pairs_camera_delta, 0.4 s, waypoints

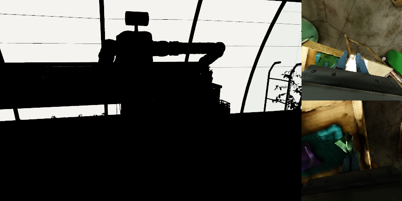R 161 100 1650, 13 96 25, 97 -17 14, 3. L 417 -86 1619, 3 100 1, 46 -1 -89, 26. Base. Camera 1282, 1 -97 -23

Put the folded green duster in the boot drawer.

R: position x=-76 y=+77 z=+2 rotation rx=+3.7 ry=+4.7 rz=-19.9 grip=-3 | L: position x=+0 y=+0 z=+0 | base forward=+0 left=+0 turn_left=+0.0
